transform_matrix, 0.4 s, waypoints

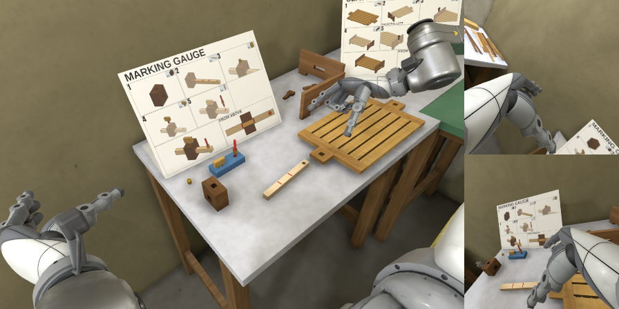R 470 -86 155, 4 75 -65, 100 -4 1, 73, tips 9 -10 133, 17 112 134, 7 47 80, -11 43 71. L 430 469 284, 85 -45 -27, -46 -89 5, 104, tips 9 10 133, 25 -112 135, 6 -113 135, -11 -113 131. Camera 75 395 584, 66 -34 -67, -52 -85 -8
right matrix: 0.015 0.999 0.038 0.470 0.655 -0.038 0.755 -0.086 0.756 0.014 -0.655 0.155; gripper: 0.073; thumb: 0.009 -0.010 0.133; index: 0.017 0.112 0.134; middle: 0.007 0.047 0.080; ring: -0.011 0.043 0.071
left matrix: 0.263 -0.457 0.850 0.430 -0.081 -0.888 -0.452 0.469 0.961 0.050 -0.270 0.284; gripper: 0.104; thumb: 0.009 0.010 0.133; index: 0.025 -0.112 0.135; middle: 0.006 -0.113 0.135; ring: -0.011 -0.113 0.131

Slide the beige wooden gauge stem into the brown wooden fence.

right matrix: -0.135 0.982 -0.131 0.435 0.694 0.189 0.695 -0.032 0.707 0.003 -0.707 0.148; gripper: 0.074; middle: 0.006 0.047 0.080; ring: -0.011 0.043 0.072
left matrix: 0.260 -0.458 0.850 0.430 -0.081 -0.888 -0.454 0.469 0.962 0.049 -0.268 0.284
